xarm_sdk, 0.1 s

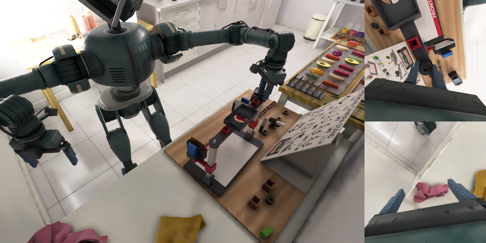R 351 -371 1018, 1 0 -100, 50 87 0, 110. L 499 387 1054, 1 0 -100, -92 38 -1, 29. Base. Camera 854 -231 1544, -59 39 -71, 55 84 0
right.set_servo_cartesian([350.7, -370.8, 1018.0, -180.0, 0.4, 150.2])
right.set_gripper_position(850)
left.set_servo_cartesian([499.1, 387.1, 1053.5, -179.2, 0.2, -112.4])
left.set_gripper_position(226)
base.move(0.0, 0.0, 0.0)

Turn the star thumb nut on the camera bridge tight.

right.set_servo_cartesian([350.3, -370.6, 1017.5, -179.9, 0.4, 150.2])
left.set_servo_cartesian([499.1, 386.9, 1053.7, -179.3, 0.7, -138.4])
left.set_gripper_position(188)
